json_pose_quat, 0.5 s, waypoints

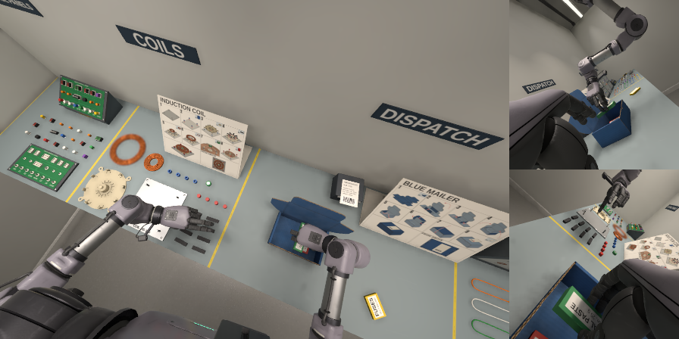R 288 -153 974, 10 5 -99, 10 99 6, 31, tips 15 23 124, 22 69 125, 5 69 125, -12 43 56, -28 40 51. L 219 237 1023, 9 -55 -83, -15 82 -56, 96, tips 15 12 123, 26 -105 124, 5 -106 125, -11 -40 66, -27 -37 60. Base. Camera 214 16 1788, 35 10 -93, 28 -96 0
{"right": {"position": [0.288, -0.153, 0.974], "rotation": [0.046, 0.052, 0.997, 0.025], "gripper": 0.031, "thumb": [0.015, 0.023, 0.124], "index": [0.022, 0.069, 0.125], "middle": [0.005, 0.069, 0.125], "ring": [-0.012, 0.043, 0.056], "little": [-0.028, 0.040, 0.051]}, "left": {"position": [0.219, 0.237, 1.023], "rotation": [0.023, -0.084, 0.953, -0.291], "gripper": 0.096, "thumb": [0.015, 0.012, 0.123], "index": [0.026, -0.105, 0.124], "middle": [0.005, -0.106, 0.125], "ring": [-0.011, -0.040, 0.066], "little": [-0.027, -0.037, 0.060]}, "base": [0.000, 0.000, 0.000]}

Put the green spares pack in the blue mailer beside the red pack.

{"right": {"position": [0.290, -0.137, 0.960], "rotation": [0.046, 0.053, 0.997, 0.026], "gripper": 0.016, "thumb": [0.016, 0.035, 0.122], "index": [0.023, 0.064, 0.124], "middle": [0.005, 0.063, 0.123], "ring": [-0.012, 0.042, 0.055], "little": [-0.027, 0.040, 0.051]}, "left": {"position": [0.218, 0.236, 1.023], "rotation": [0.023, -0.084, 0.952, -0.292], "thumb": [0.015, 0.013, 0.123], "index": [0.025, -0.105, 0.125], "middle": [0.005, -0.106, 0.126]}}
